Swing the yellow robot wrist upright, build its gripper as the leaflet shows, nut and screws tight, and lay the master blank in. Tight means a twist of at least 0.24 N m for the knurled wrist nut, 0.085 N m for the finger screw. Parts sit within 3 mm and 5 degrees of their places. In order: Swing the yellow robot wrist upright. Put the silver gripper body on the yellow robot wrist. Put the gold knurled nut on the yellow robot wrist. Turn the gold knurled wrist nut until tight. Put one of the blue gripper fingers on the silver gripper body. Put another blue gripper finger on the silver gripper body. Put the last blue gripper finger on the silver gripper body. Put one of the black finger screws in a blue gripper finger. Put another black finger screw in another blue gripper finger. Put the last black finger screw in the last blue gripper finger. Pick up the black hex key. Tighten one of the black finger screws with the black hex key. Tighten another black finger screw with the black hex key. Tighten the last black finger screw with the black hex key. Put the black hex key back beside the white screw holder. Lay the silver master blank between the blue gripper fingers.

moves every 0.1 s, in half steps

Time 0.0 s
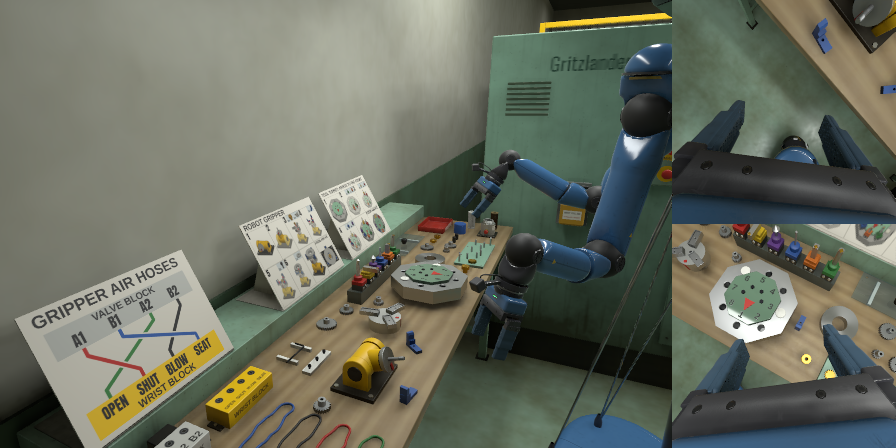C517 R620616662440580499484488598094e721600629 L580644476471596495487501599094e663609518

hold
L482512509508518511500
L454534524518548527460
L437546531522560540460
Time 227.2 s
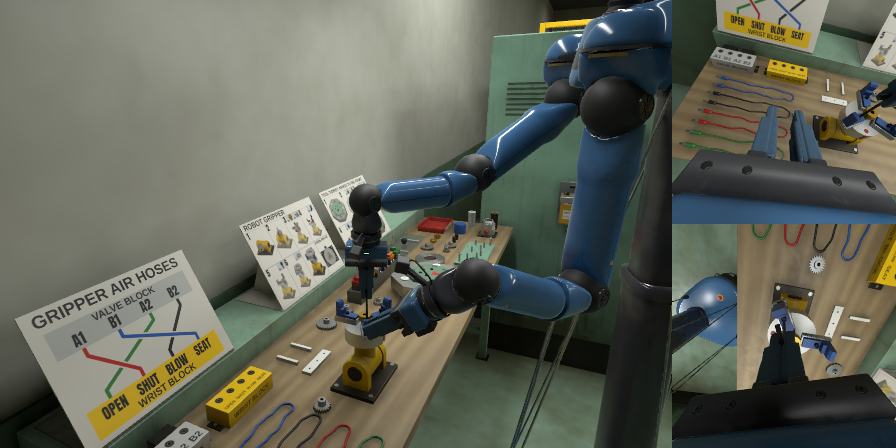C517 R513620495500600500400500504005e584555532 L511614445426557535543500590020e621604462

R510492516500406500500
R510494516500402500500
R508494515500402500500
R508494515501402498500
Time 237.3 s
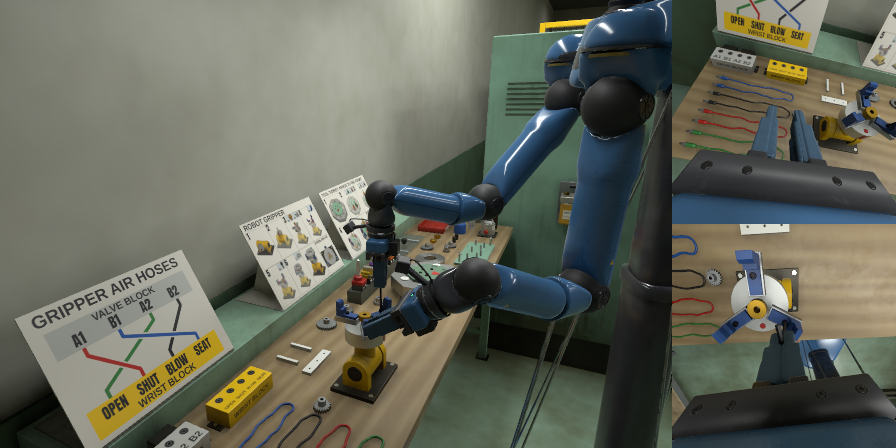C517 R523623514500600500539500592004e596577545 L511614445426557535543500590020e621604462

R502500501500598500500
R502502501498616499500
R502502501498616499500
R504502502500616500500
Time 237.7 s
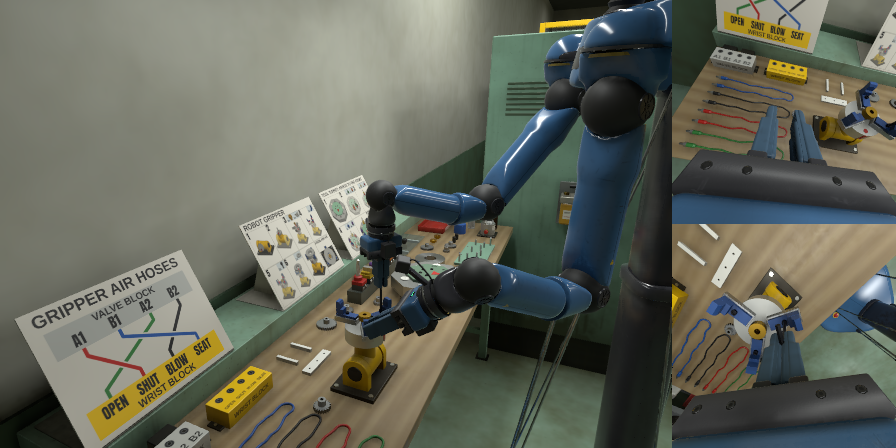C517 R523623515499600500595501530004e596578545 L511614445426557535543500590020e621604462

R503502499501618498500
R503502499499618497500
R503502499498616499500
R503502499500616500500
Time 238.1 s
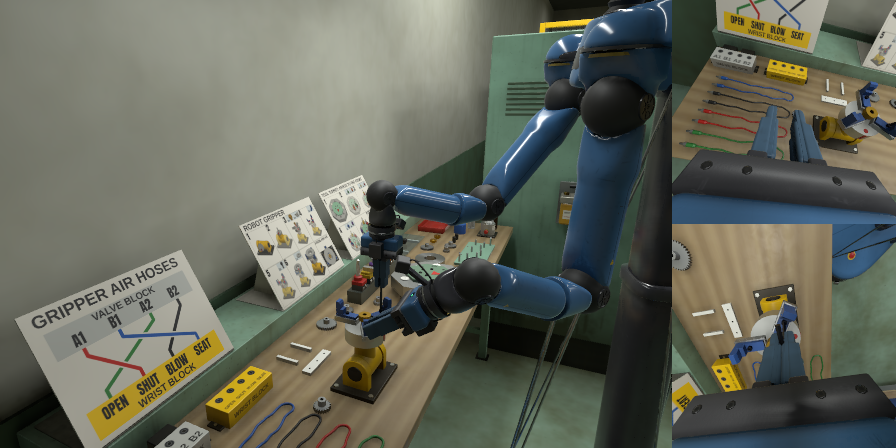C517 R524623514500600500584500445004e596578545 L511614445426557535543500590020e621604462

R503502499500618500500
R503502499498618499500
R501502498498616499500
R501502498498616499500
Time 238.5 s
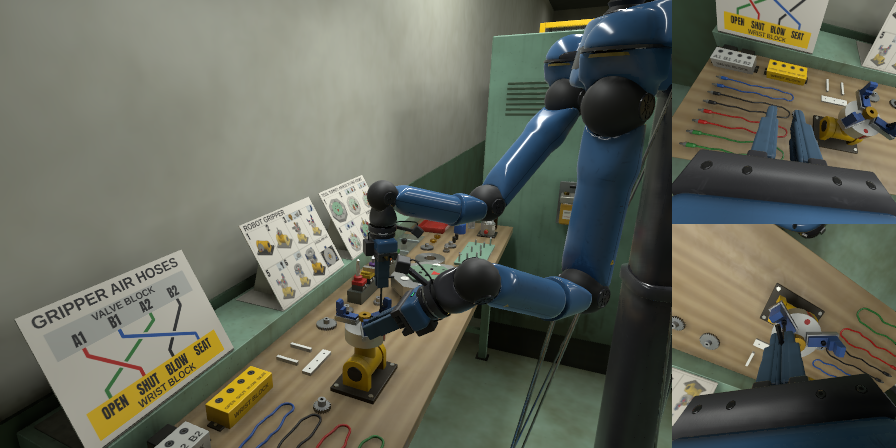C517 R524623514500600500510500401004e597578545 L511614445426557535543500590020e621604462

R501502498500616500500
R499502497500618500500
R499502497498618499500
R499502497498616499500
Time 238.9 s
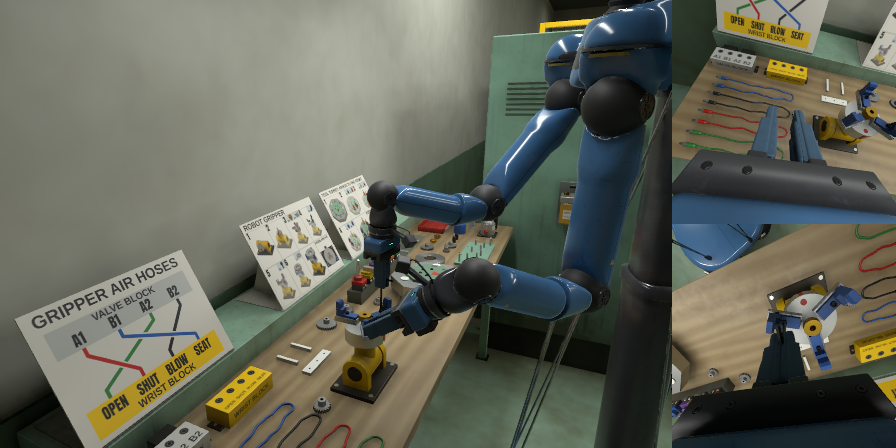C517 R524623514500600500429500429004e596578544 L511614445426557535543500590020e621604462

R498502499498616499500
R498502499500618500500
R498502499500618500500
R498502499500616500500
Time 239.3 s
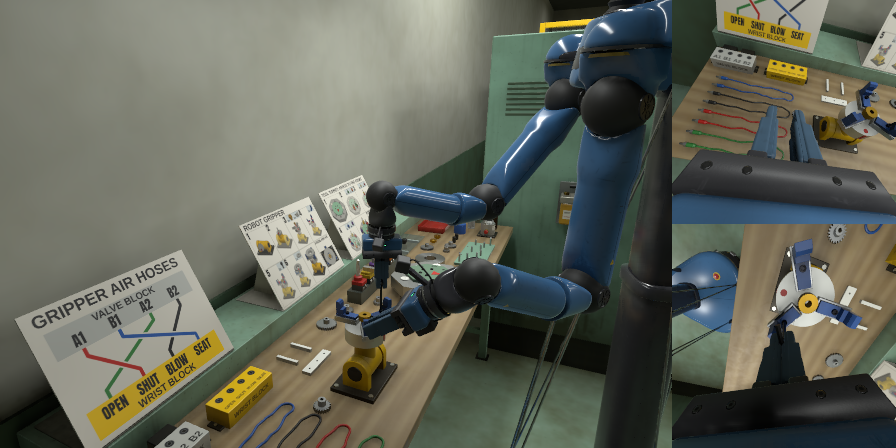C517 R523623513500600500401500510004e596577544 L511614445426557535543500590020e621604462

R497502501498616499500
R499502502498616499500
R499502502500610500500
R500502500500568500500
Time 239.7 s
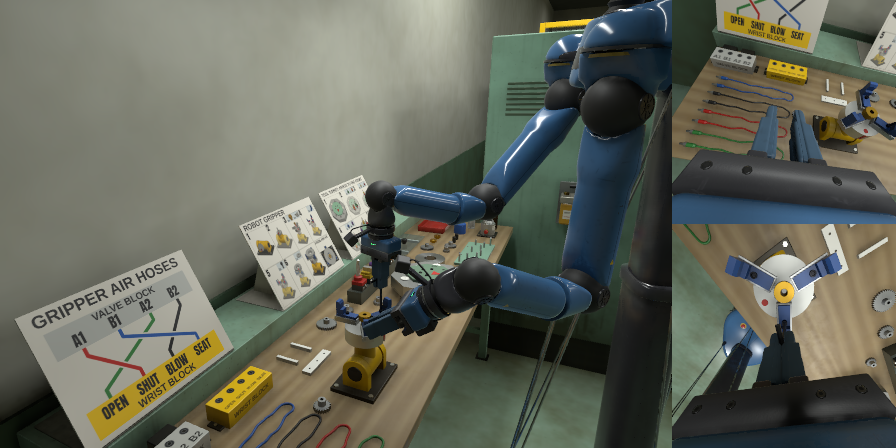C517 R523623514500600500439500579004e596577544 L511614445426557535543500590020e621604462

R500502500500524500500
hold
hold
R500494500
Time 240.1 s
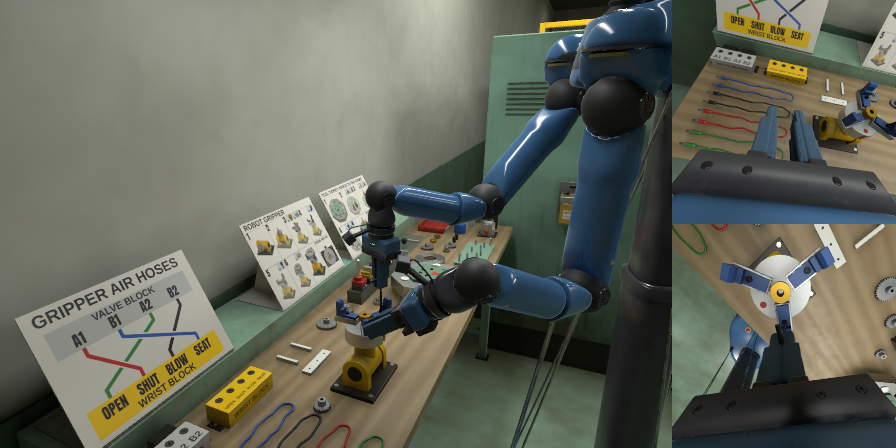C517 R523623514500600500443500582004e596577544 L511614445426557535543500590020e621604462

R500486500500490500500
R500486500500450500500
R503494499500406500500
R504498500500388500500
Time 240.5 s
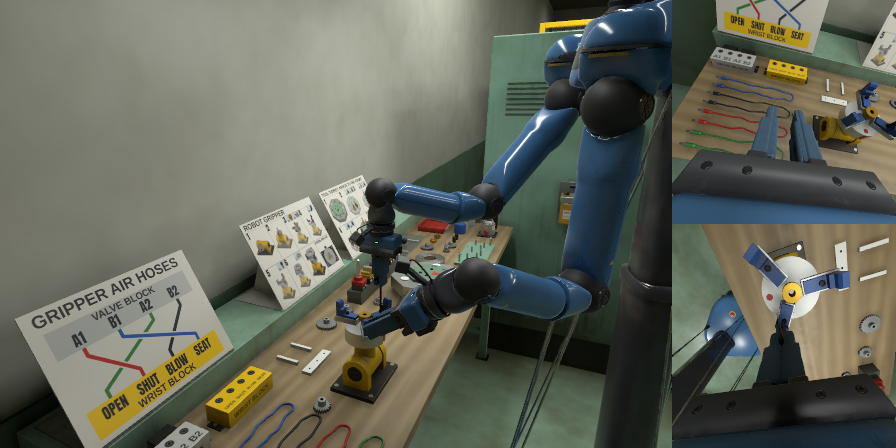C517 R523621513500600500412500547004e596577544 L511614445426557535543500590020e621604462

R503500499500384500500
R503500499500382500500
R503500499500384500500
R502500501500384500500
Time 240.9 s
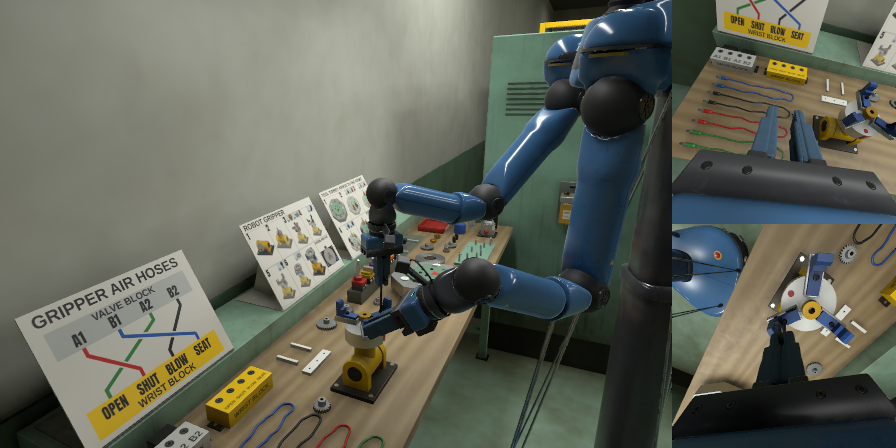C517 R524621513500600499408500461004e596577544 L511614445426557535543500590020e621604462

R502498501500384500500
R504498502500382500500
R503498504502382501500
R501500503502384501500
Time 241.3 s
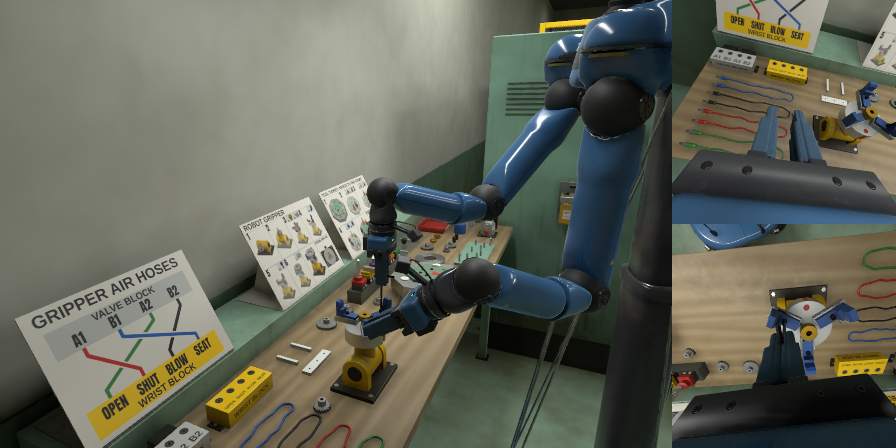C517 R524621514500600500472500404004e596578544 L511614445426557535543500590020e621604462

R499500502500384500500
R499500502500382500500
R499498502500384500500
R501498503500384500500
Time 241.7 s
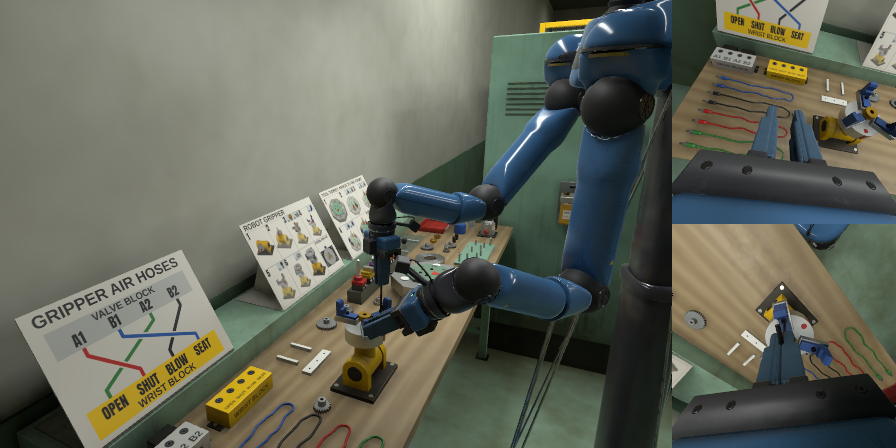C517 R524621514500600500556500417004e596578545 L511614445426557535543500590020e621604462

R499498502500384500500
R499500502502382501500
R497500501502382501500
R498500499500384500500
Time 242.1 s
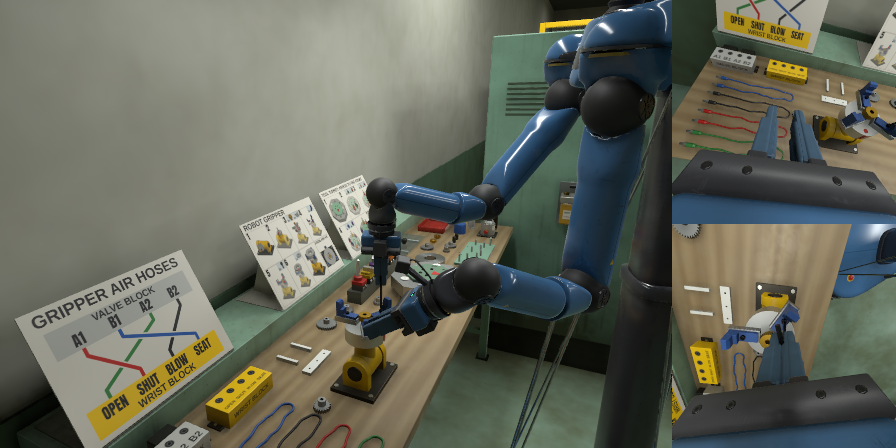C517 R523621514500600500600500492004e596577545 L511614445426557535543500590020e621604462

R498498499500384500500
R500498500500382500500
R498500499500382500500
R498500499500384500500
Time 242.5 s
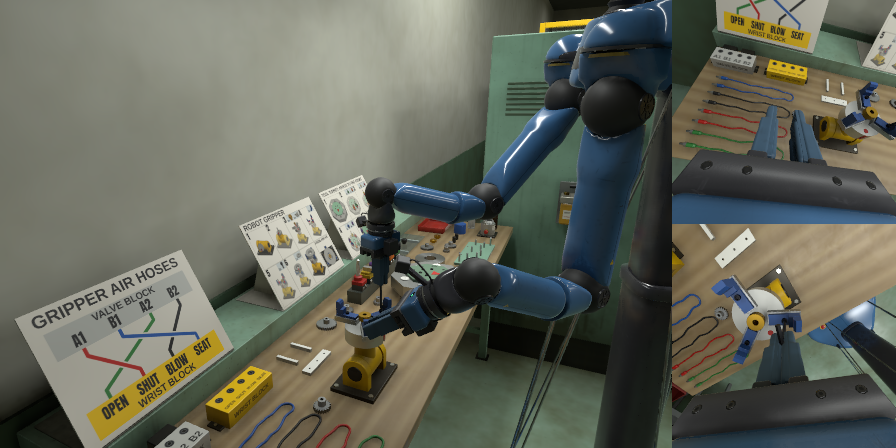C517 R523621514500600500569500572004e596577544 L511614445426557535543500590020e621604462

R500500500500392500500
R501502498500432500500
R501506498
R500508500499496502500
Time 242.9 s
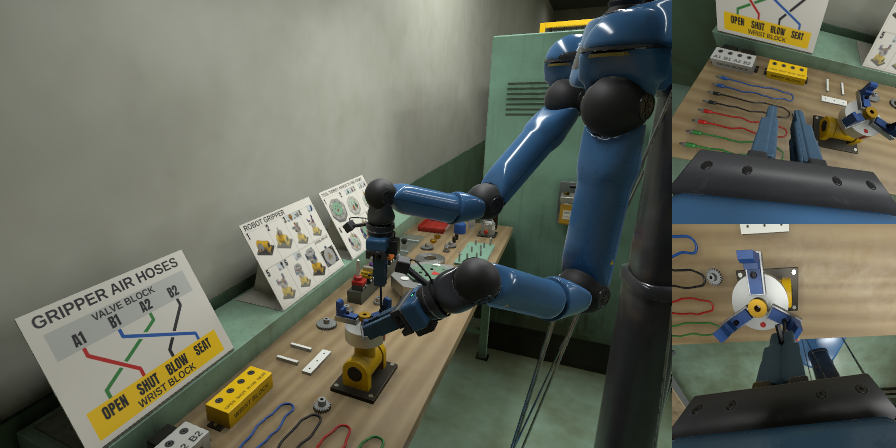C517 R523622514500600500534500594004e595577544 L511614445426557535543500590020e621604462

R500510500
R500506500500500500500
R500502500
hold
hold
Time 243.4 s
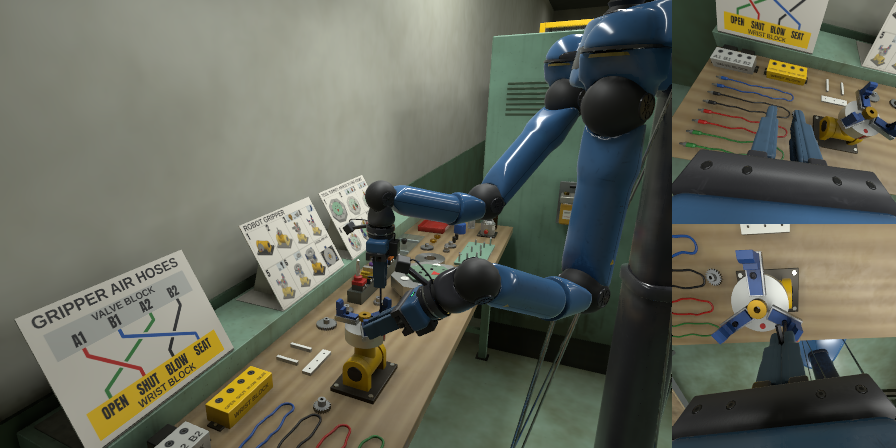C517 R523623514500600500534500594004e596577544 L511614445426557535543500590020e621604462

R502502501500550500500
R504502502500598500500
R504502502498614499500
R504502502498618499500
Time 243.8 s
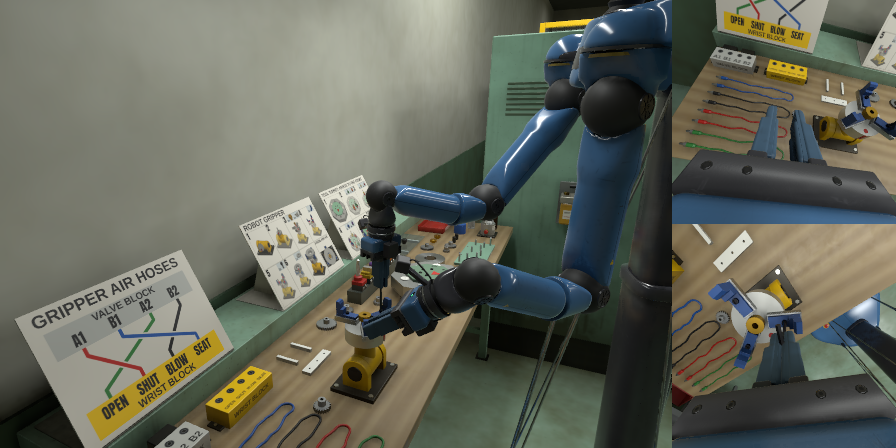C517 R523623514499600500586501551004e596578545 L511614445426557535543500590020e621604462

R502502501499618497500
R503502499501618498500
R503502499500618500500
R503502499500618500500
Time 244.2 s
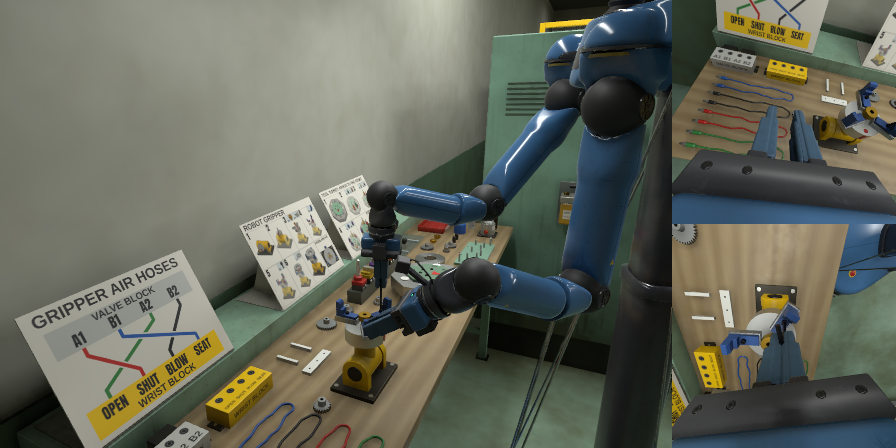C517 R524623514499600500594501465004e596578545 L511614445426557535543500590020e621604462

R503502499498618499500
R503502499498618499500
R503502499498616499500
R502502496500616500500
